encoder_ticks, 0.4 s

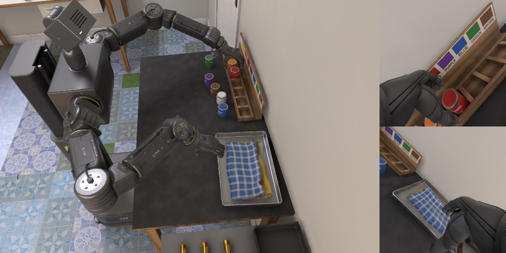R joints 122 74 -120 124 64 -61 58, 500 -291 151, 5 0 -100, 100 0 5, 72, tips 13 -3 104, 17 82 105, 3 82 105, -11 82 102, -23 82 89. L joints 97 41 -110 72 77 -39 34, 696 249 84, 9 -1 -100, -99 14 -9, 65, tips 13 -1 105, 18 -78 106, 3 -78 106, -11 -78 102, -23 -79 90. Torso joints 634. Base. Camera 431 -829 998, 1 62 -79, 100 -8 -5
3436,2885,680,3454,2780,1357,2703,72,13,-3,104,17,82,105,3,82,105,-11,82,102,-23,82,89,3150,2512,793,2866,2923,1610,2437,65,13,-1,105,18,-78,106,3,-78,106,-11,-78,102,-23,-79,90,634,0,0,2048

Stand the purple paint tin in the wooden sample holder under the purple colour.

3436,2884,680,3454,2780,1358,2703,73,13,-4,104,17,82,105,3,82,105,-11,82,102,-23,83,89,3214,2632,779,3137,2778,1523,2637,65,13,-1,105,18,-78,106,3,-78,106,-11,-78,102,-23,-79,90,634,0,0,2048
